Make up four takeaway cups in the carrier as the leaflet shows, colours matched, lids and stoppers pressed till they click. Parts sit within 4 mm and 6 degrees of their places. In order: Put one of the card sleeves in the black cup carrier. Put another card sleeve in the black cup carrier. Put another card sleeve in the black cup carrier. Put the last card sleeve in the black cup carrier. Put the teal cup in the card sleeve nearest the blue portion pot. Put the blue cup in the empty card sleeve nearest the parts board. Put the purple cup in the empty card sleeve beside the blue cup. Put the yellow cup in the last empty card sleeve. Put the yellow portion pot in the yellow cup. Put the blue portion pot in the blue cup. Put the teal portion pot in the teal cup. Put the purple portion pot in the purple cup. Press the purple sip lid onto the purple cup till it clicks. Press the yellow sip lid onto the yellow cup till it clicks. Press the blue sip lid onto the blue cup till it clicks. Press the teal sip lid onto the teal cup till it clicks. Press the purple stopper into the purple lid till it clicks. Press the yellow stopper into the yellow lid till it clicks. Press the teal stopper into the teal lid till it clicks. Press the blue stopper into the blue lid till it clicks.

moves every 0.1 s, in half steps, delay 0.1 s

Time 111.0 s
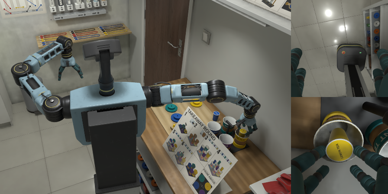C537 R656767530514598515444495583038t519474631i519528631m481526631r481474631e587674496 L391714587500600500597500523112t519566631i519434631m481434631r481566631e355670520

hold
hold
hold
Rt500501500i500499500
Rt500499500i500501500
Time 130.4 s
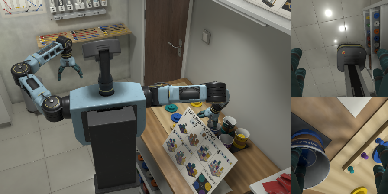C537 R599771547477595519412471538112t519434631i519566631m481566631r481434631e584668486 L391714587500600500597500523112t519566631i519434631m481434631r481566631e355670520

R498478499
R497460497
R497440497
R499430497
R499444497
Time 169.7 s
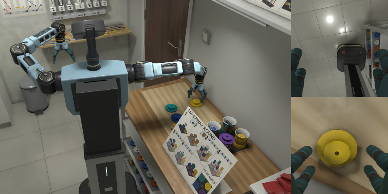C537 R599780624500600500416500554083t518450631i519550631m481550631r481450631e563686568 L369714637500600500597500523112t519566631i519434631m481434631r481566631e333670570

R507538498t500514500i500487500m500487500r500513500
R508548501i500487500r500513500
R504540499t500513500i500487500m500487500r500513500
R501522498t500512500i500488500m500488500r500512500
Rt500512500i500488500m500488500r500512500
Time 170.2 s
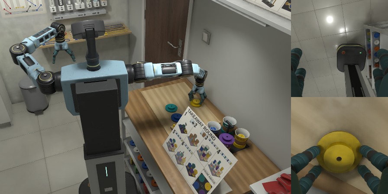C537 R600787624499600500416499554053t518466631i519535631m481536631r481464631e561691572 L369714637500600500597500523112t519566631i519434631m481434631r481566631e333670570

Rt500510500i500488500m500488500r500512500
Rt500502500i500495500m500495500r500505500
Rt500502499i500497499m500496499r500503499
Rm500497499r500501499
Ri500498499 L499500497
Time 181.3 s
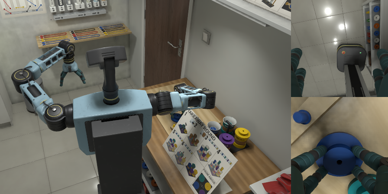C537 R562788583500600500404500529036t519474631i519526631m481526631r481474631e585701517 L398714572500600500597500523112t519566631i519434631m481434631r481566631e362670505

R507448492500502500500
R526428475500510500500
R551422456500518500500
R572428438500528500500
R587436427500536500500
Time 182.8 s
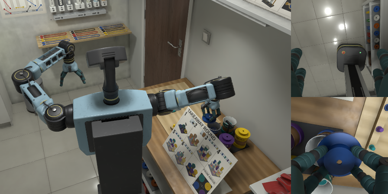C537 R606757547500600501445500584034t519474631i519525631m481525631r481475631e590661485 L398714572500600500597500523112t519566631i519434631m481434631r481566631e362670505

R533486471
R513494486500504500500
hold
hold
R499498497
R499500497t500504499i500495499m500494499r500506499
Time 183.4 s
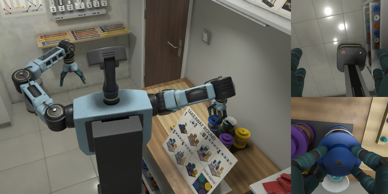C537 R612755543500600500451500587034t519474631i519525631m481525631r481475631e589659482 L398714572500600500597500523112t519566631i519434631m481434631r481566631e362670505

R499514497t500507498i500490497m500489497r500511497
R499532497t500508498i500488497m500488497r500513497
R499548497e511526517
R499554497m500488497
R499548497r500511497
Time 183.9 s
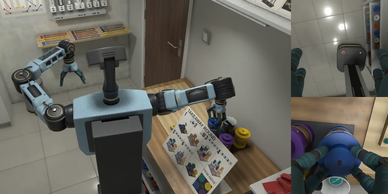C537 R612761543500600500451500587031t519476630i519523630m481524631r481477631e590661483 L398714572500600500597500523112t519566631i519434631m481434631r481566631e362670505

R499536497
R496524499
R499516497
R499514497
R499516497
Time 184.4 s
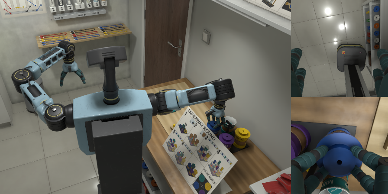C537 R612767543500600500451500587032t520476631i519524631m481525631r481476631e591664486 L398714572500600500597500523112t519566631i519434631m481434631r481566631e362670505

R499520497
R501524498
hold
hold
R501522498497500501500
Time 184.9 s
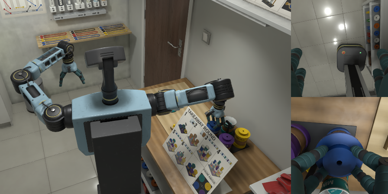C537 R612768543501600501451500587032t520475630i519524630m481525631r481476630e592665487 L397714572500600500597500523112t519566631i519434631m481434631r481566631e362670505

hold
hold
R499510497t499506499i500491498m500491498r500509498
R499500497t500502500i500497500m500497500r500503500
R501496498t500499500i500501500m500501500r500499500
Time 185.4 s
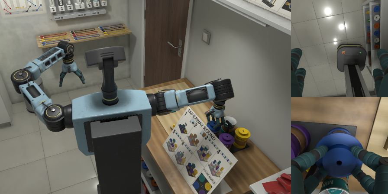C537 R612768543501600500451500587033t519475631i519524631m481525631r481475631e591665487 L397714572500600500597500523112t519566631i519434631m481434631r481566631e362670506

R501492496t500497500i500503500m500503500r500497500
R499484496t500495500i500505500m500505500r500495500
R497474497t499482500i500519500m500517500r500482500
R497476497t499477500i500525500m500523500r500476500
Rt499483500i500519500m500518500r500481500
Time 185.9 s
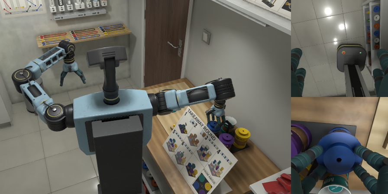C537 R612765543500600500451500587057t519462631i519535631m481536631r481464631e591664486 L398714572500600500597500523112t519566631i519434631m481434631r481566631e362670505

Rr500490500
hold
hold
hold
Re505516487
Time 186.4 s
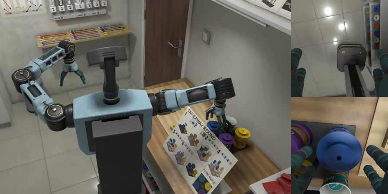C537 R612764543500600500451500587083t519450631i519550631m481549631r481450631e591663485 L398714572500600500597500523112t519566631i519434631m481434631r481566631e362670505

Re509532475
R498498499e510540472
Re508540471
Re507542473
Re507546475
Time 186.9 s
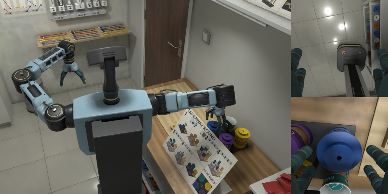C537 R612764543500600500451500587083t519450631i519550631m481549631r481450631e592668481 L398714572500600500597500523112t519566631i519434631m481434631r481566631e362670505

hold
Re502522488
hold
hold
hold
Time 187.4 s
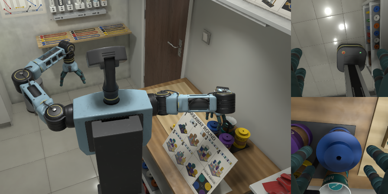C537 R612764543500600500451500587083t519450631i519550631m481549631r481450631e593675477 L398714572500600500597500523112t519566631i519434631m481434631r481566631e362670505

R488480511500498500500
R471464528500494500500
R447462554500486500500
R429478577500480500500
R415498591502474501500
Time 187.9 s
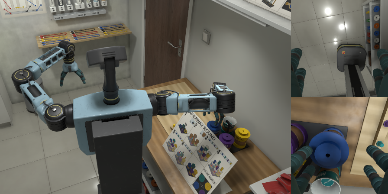C537 R607759549500600499447501585083t519450631i519550631m481549631r481450631e593675478 L398714572500600500597500523112t519566631i519434631m481434631r481566631e362670505

R411514598502472501500
R411526598502470501500
R409534595500468500500
R409536595502466501500
R409538595503464499500
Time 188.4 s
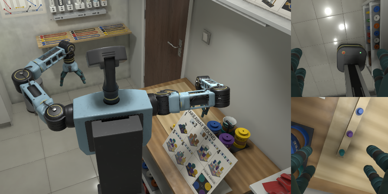C537 R588764570500600499430501571083t519450631i519550631m481549631r481450631e593681496 L398714572500600500597500523112t519566631i519434631m481434631r481566631e362670505

R409538595503466499500
R411538596503466499500
R411538596502468501500
R411538596502468501500e435544600
R413538592503472499500e425540599
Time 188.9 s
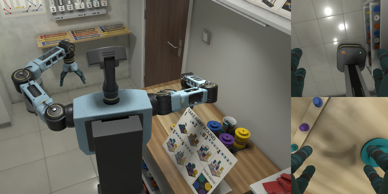C537 R569773591500600499414500551083t519450631i519550631m481549631r481450631e586692518 L398714572500600500597500523112t519566631i519434631m481434631r481566631e362670505

R418534590503474499500
R432528574503480499500
R447520554503486499500
R470510530
R487502512
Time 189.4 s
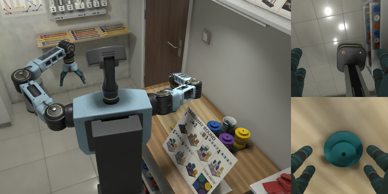C537 R554780608500600499407500537083t519450631i519550631m481549631r481450631e570699536 L398714573500600500597500523112t519566631i519434631m481434631r481566631e362670505

hold
hold
hold
hold
hold
R499520497t500512500i500488500m500488500r500511500
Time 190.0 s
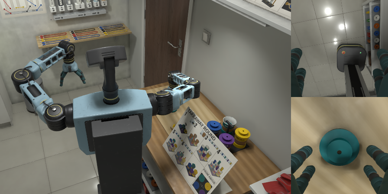C537 R553780609500600500407500537083t519450631i519550631m481549631r481450631e568700537 L398714572500600500597500523112t519566631i519434631m481434631r481566631e362670505

R499540497
R499548497t500512500i500488500m500488500r500511500
R499540497t500512500i500488500m500488500r500511500
R499522497t500512500i500488500m500488500r500511500
Rt500512500i500488500m500488500r500512500
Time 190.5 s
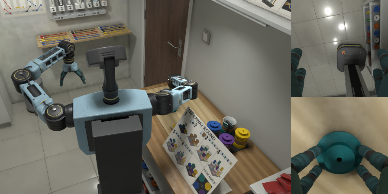C537 R553788609500600500407500537047t519469631i519532631m481532631r481466632e565704539 L398714572500600500597500523112t519566631i519434631m481434631r481566631e362670505

R499500496t500505500i500490500m500493500r500512500
Rt500505500i500495500m500495500r500506500
Rt500501500i500500499m500500499r500506500
R499494497t500504499i500495499m500494499r500505499
R501474496i500493499
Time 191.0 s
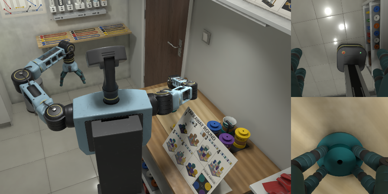C537 R553788609500600500407500537036t519475631i519527631m481527631r481475632e565704539 L398714572500600500597500523112t519566631i519434631m481434631r481566631e362670505

R506450494i500493499m500493499
R529430478
R556426462i500495499m500495499
R583438444
R599454435500498500500
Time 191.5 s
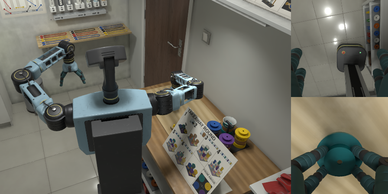C537 R561776604500600500407500537034t519476631i519525631m481525631r481475632e575697532 L398714572500600500597500523112t519566631i519434631m481434631r481566631e362670505

R607464429
R610468428
R610470428
R608470428497498501500
R608470428
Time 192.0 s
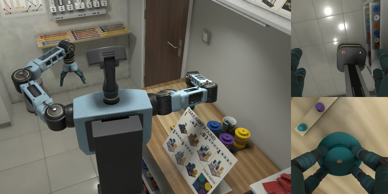C537 R584769589500600501407500535033t519476631i519525631m481525631r481475632e587690516 L398714572500600500597500523112t519566631i519434631m481434631r481566631e362670505

R608470428
R608470428
R610470428
R608470428501498498500
R607470429
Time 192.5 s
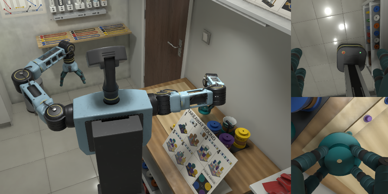C537 R606764576500600500406500535032t519476631i519524631m481525631r481475631e592685505 L398714572500600500597500523112t519566631i519434631m481434631r481566631e362670505

R607468429e511488463
R607470429498498499500e507498473
R605470431e503498480
R600472433
R580476446
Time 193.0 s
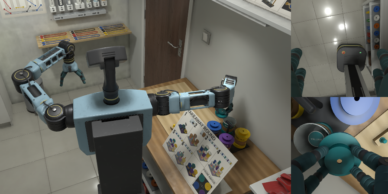C537 R629757561500600500406500533032t519476631i519524631m481525631r481475631e593682496 L398714572500600500597500523112t519566631i519434631m481434631r481566631e362670505

R561482458
R535488474
hold
hold
hold
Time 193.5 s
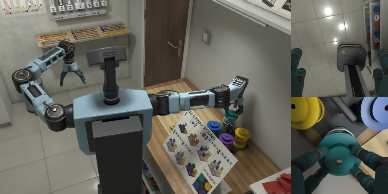C537 R639755554500600500406500533032t519476631i519524631m481525631r481475631e593681495 L398714572500600500597500523112t519566631i519434631m481434631r481566631e362670505

hold
R499516497t500504499i500493498m500493498r500507498
R499534497t500505499i500492498m500492498r500508497
R499550497
R499554497t500505499i500492498m500492498r500509498
R498546499t500506498i500490497m500490497r500510497
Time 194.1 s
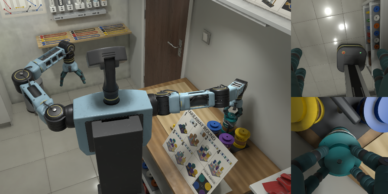C537 R640762554500600500406500533031t519476631i519524631m481524631r481476631e593683498 L398714572500600500597500523112t519566631i519434631m481434631r481566631e362670505

R499536497t500507498i500489497m500489497r500511497
R499524497t500508498i500488497m500488497r500512497
R497518497t500506498i500490497m500490497r500510497
R499520497t499507498i500489497m500489497r500512497
R498520499i500490497m500490497r500510497
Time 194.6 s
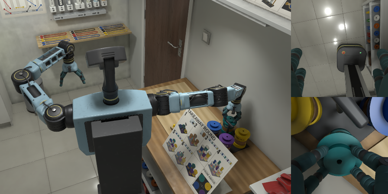C537 R639767554500600500406500533032t519476630i519524631m481524631r481475631e593684500 L398714572500600500597500523112t519566631i519434631m481434631r481566631e362670505

R500524500i500488497m500488497r500512497
R500526500t500508499m500487497
Rr500513497
hold
hold
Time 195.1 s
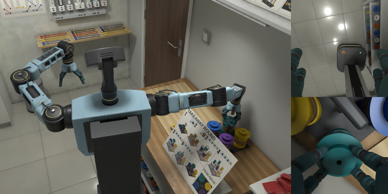C537 R639768554501600501406501534032t519476630i519524630m481524630r481475630e592685501 L397714572500600500597500523112t519566631i519434631m481434631r481566631e362670505

R501512498t500506499i500491498m500491498r500510498
R501502498t500502499i500497499m500497499r500503499
R503498499t500499500i500501500m500501500r500499500
R501494498t500497500i500503500m500503500r500497500
R498474499t500495500i500505500m500505500r500495500
R490450499500498500500t499490500i500509500m500510500r500490500
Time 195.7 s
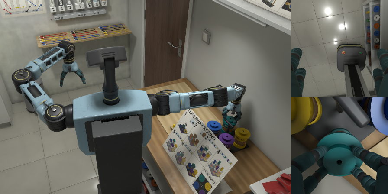C537 R640767554500600500406500533036t519474630i519526630m481526630r481473630e593684500 L398714572500600500597500523112t519566631i519434631m481434631r481566631e362670505

R468430506500496500500i500509501m500508501r500492501
R440426515500492500500t499495501i500505501r500495501e506478460
R412454527500488500500e503484467
R397490534500484500500e502494484
R388524535499480502500e500500500
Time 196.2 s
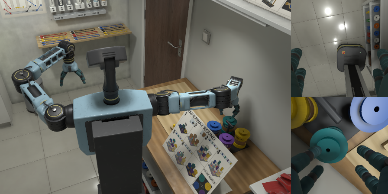C537 R629756558501600500404501528054t518465631i519535631m481535631r481464631e594680492 L398714572500600500597500523112t519566631i519434631m481434631r481566631e362670505

R386542536499478502500r500501500e499506515
R386550534501478503500e499510521
R386552534501478503500
R388550535501478503500
R386550534499478502500
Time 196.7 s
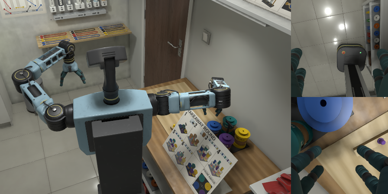C537 R605765566501600500401501513054t518465631i519535631m481535631r481465631e593682497 L398714572500600500597500523112t519566631i519434631m481434631r481566631e362670505

R391550534500482500500
R398546530502484501500
R416538523502488501500
R436528518502492501500
R463516510
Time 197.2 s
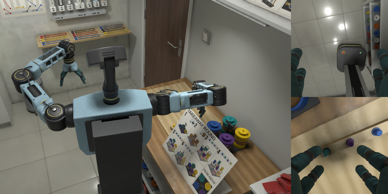C537 R584775573501600500400501500054t518465631i519535631m481535631r481465631e591686505 L398714572500600500597500523112t519566631i519434631m481434631r481566631e362670505

R482506502500498500500
hold
hold
hold
R501502498t500505500i500495500m500495500r500505500
R501506498
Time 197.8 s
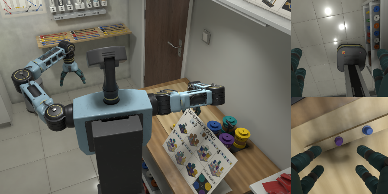C537 R581777574500600500400500499054t518465631i519535631m481535631r481465631e591687506 L398714572500600500597500523112t519566631i519434631m481434631r481566631e362670505

R501510498t500505500i500495500m500495500r500505500
R499512497t500506500i500495500m500495500r500505500
R499512497t500506500i500495500m500495500r500505500
R499510497t500506500i500495500m500495500r500505500
R499510497t500506500i500495500m500494500r500506500
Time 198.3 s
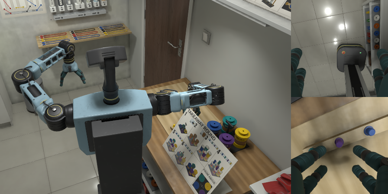C537 R581779574500600500400500499037t518474632i519527631m481528631r481472631e591688507 L398714572500600500597500523112t519566631i519434631m481434631r481566631e362670505

R499510497t500506500i500495500m500494500r500506500
R499512497t500506500i500495500m500494500r500506500
R499512497t500506500i500495500m500494500r500506500
R499518497t500506500i500495500m500494500r500506500
R499522497t500506500i500495500m500494500r500506500
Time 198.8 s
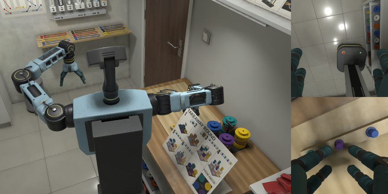C537 R581782574500600500400500499021t518483632i519520631m481519631r481481631e590689509 L398714572500600500597500523112t519566631i519434631m481434631r481566631e362670505

R499518496t500506500i500495500m500494500r500506500
Rt500506500i500495500m500494500r500506500
R499500497t500506500i500495500m500494500r500506500
Rt500501499i500499500m500494500r500506500
Rm500494500r500506500
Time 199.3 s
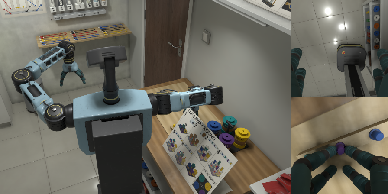C537 R582785574500600500400500499010t518489632i519515631m481512631r481489631e590689509 L398714572500600500597500523112t519566631i519434631m481434631r481566631e362670505

Rm500494500r500506500
Rt500506498i500493498m500496498r500504498
R499494497t500509497i500489496m500493495r500507495
R499472497t500509497i500488496m500492495r500508495
R502446494
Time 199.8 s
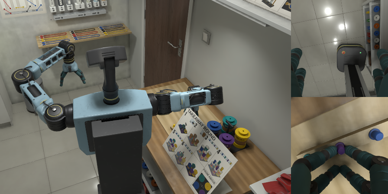C537 R581785574500600500400500499008t518491631i519515631m481506630r481494630e590689509 L398714572500600500597500523112t519566631i519434631m481434631r481566631e362670505

R519422477502504501500
R537410454500510500500
R556412431499516502500e518454411
R568416416499522502500e513456403
R572424409499526502500e506462403
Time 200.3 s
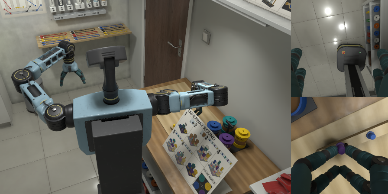C537 R587770568501600501400501504008t518491631i519515632m481506630r481494630e593682498 L398714572500600500597500523112t519566631i519434631m481434631r481566631e362670505

R575428407497530501500
R577434406498532499500
R579442401498534499500
R582446399500534500500
R582450397500534500500e479476421
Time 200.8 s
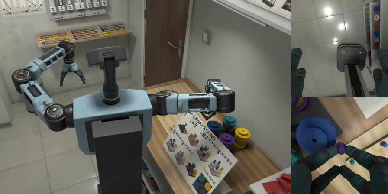C537 R603755549500600501403500525008t518491631i519515632m481506630r481494630e593673477 L398714572500600500597500523112t519566631i519434631m481434631r481566631e362670505

R584454398499532502500e478484429
R582464397497532501500e479488440
R578494404498528499500e484496456
R570526416498522499500
R549548439498514499500
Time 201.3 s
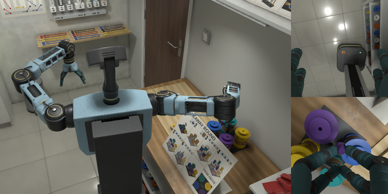C537 R621747527500600501412499547008t518491631i519515632m481506630r481494630e588669462 L398714572500600500597500523112t519566631i519434631m481434631r481566631e362670505

R528554463
R510538484t500507498i500487495
hold
hold
hold
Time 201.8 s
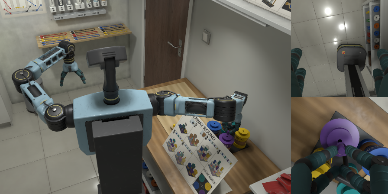C537 R628756520500600500415500553008t518491632i519515631m481506630r481494630e588671461 L398714572500600500597500523112t519566631i519434631m481434631r481566631e362670505

hold
R501512496
R501526496
R501534496
R499532497
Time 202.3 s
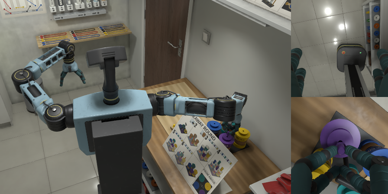C537 R628759519500600500415500553008t518491632i519515631m481506630r481494630e589672462 L398714572500600500597500523112t519566631i519434631m481434631r481566631e362670505

R497520497
hold
hold
hold
hold
